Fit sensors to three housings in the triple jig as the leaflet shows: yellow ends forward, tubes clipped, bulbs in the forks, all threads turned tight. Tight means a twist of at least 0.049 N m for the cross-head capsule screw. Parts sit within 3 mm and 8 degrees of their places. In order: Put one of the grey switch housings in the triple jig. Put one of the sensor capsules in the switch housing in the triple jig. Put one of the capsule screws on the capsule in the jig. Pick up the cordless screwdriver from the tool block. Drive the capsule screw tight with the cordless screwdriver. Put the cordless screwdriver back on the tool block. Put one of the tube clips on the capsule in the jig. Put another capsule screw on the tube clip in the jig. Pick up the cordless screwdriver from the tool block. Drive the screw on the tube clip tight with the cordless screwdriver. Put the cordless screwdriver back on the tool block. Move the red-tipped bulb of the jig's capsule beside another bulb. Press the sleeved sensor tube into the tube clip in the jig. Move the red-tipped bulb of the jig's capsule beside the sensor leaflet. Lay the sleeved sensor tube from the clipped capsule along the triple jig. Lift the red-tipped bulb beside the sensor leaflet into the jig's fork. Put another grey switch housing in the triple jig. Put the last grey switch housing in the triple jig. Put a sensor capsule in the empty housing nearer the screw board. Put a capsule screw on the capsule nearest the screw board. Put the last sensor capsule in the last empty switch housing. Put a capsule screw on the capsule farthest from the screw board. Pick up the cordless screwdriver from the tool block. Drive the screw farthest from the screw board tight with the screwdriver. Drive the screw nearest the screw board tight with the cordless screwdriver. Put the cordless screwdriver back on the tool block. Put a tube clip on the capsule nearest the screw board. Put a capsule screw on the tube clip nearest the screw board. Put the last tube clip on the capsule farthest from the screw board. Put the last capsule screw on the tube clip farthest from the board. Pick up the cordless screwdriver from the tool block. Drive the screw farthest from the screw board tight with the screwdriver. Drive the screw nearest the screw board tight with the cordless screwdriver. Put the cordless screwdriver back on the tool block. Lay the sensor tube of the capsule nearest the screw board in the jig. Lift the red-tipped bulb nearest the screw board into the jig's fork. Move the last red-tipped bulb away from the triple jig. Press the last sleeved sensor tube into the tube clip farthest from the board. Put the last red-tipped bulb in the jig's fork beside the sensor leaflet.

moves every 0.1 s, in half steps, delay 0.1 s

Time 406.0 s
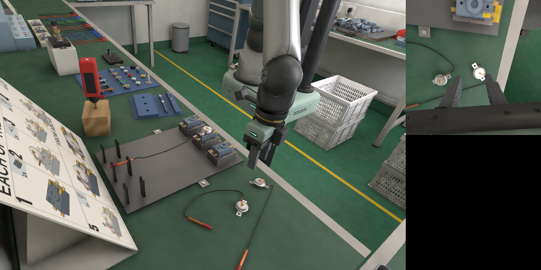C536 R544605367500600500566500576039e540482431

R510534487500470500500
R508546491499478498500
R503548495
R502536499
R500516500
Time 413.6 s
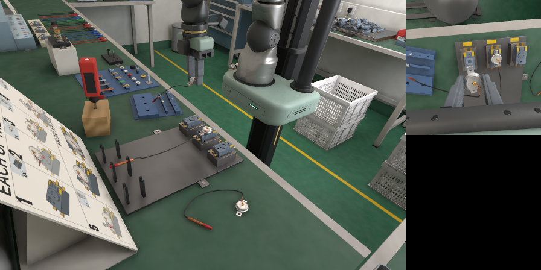C536 R502581422508600494557491419029e547464474

R500572500
R500572500
R500572500498502501500
R500562500
R500546500500500500500
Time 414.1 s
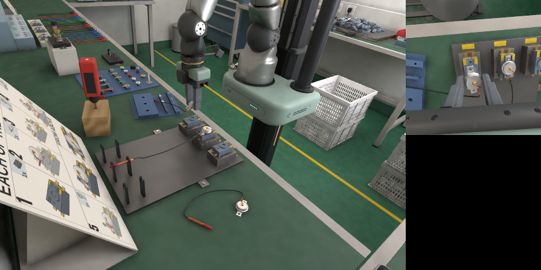C536 R502601422507600494557491418029e534469463

R500524500
R500508500
hold
hold
R500500500499502498500
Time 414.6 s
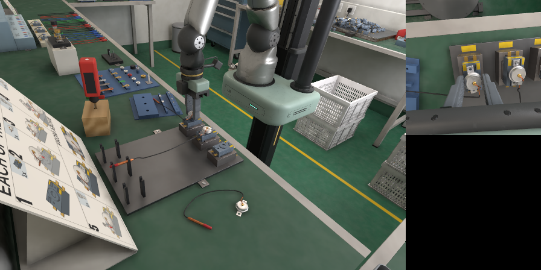C536 R502608422507600494557491418029e529471460

R500500500496504498500
R500500500495506497500
R502500499495506497500
R502500499496504495500
R502500499497504497500
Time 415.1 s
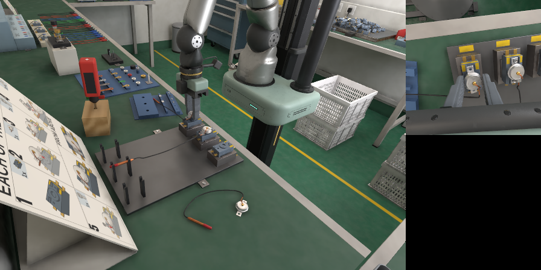C536 R502608422509599490553486416029e527471461

hold
hold
R500504500499500498500
R500508500
R498508501
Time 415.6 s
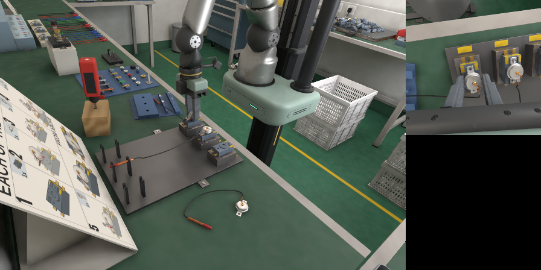C536 R502608422511599488552484416029e526472462

R500508500
hold
hold
hold
hold
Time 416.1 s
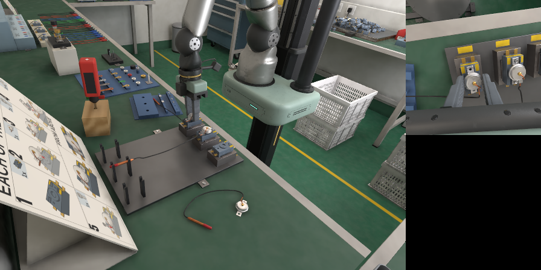C536 R502610422511599488552484416029e525472461

R500496500497500500500
R500494500496500498500
R500494500497500497500
R499498498496500495500
R500498500495500497500
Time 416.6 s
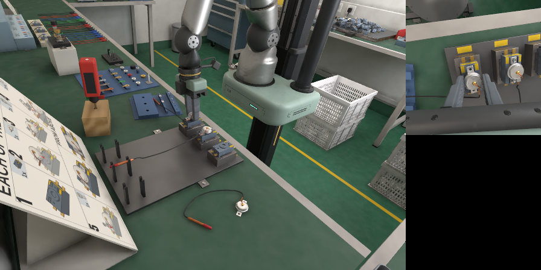C536 R502609422512598486552482416029e525472463

R500498500495502497500
R500498500495502497500
R500500500493500495500
R500500500493500495500
R500498500495500497500
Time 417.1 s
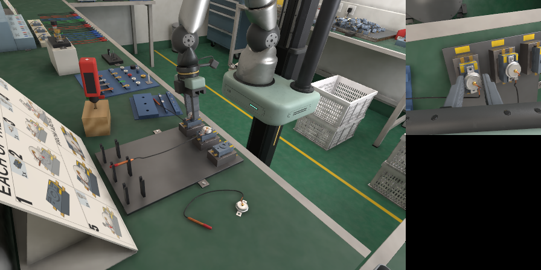C536 R502608422516597481550475417029e522472466

R500498500
R500500500
R500506500
R500510500
R500508500
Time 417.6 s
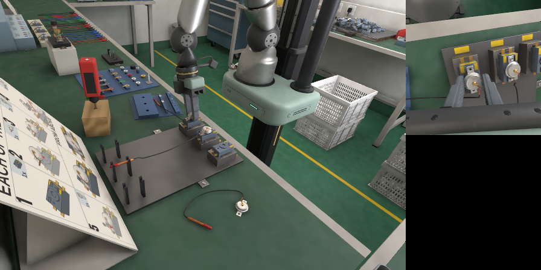C536 R502609422517596479550473418029e520473467

hold
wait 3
R500500500
R499496498
R499500498
R500506500
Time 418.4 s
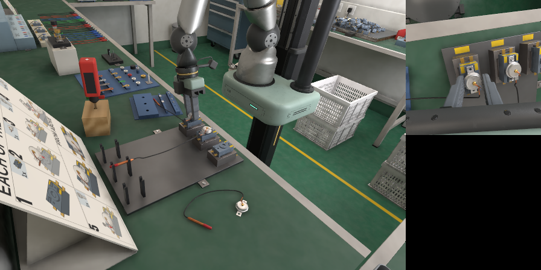C536 R502609422517596479550473418029e520473467

R500506500
hold
hold
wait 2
R500500500
R501496502
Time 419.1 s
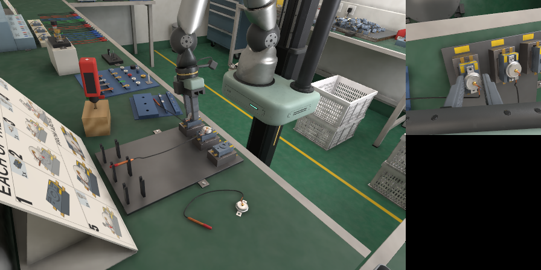C536 R502609422517596479550473418029e520473467

R501500502
R500506500
hold
hold
R500504500500500500510
